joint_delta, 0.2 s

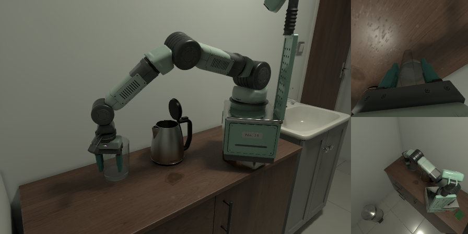R joints -44 67 -19 67 18 50 105, 508 296 877, 1 -7 -100, 99 16 0, 58. Camera 149 985 1341, 16 -93 -34, -99 -17 0

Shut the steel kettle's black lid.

R500500500500500500500500
